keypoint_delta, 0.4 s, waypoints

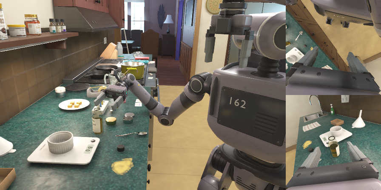R -164 352 880, -45 32 -84, -88 -1 47, 86. L 238 100 606, 0 100 0, 67 0 -74, 94. Camera 468, 1 33 95, 100 -2 0

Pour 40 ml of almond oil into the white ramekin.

R499530498498490496498489496 L500500500
